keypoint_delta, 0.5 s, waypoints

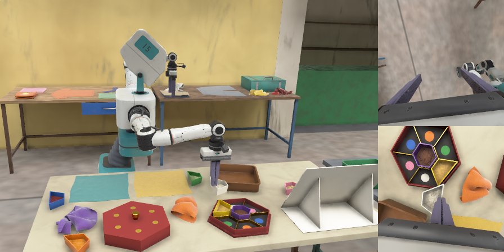R 138 701 1390, 0 100 0, -98 0 -22, 2. L -108 521 2440, 0 100 0, 21 0 -98, 128. Base. Camera 1606, 1 30 95, 100 -4 0

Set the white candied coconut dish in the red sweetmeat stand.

R528500497500500484510501506 L500500500
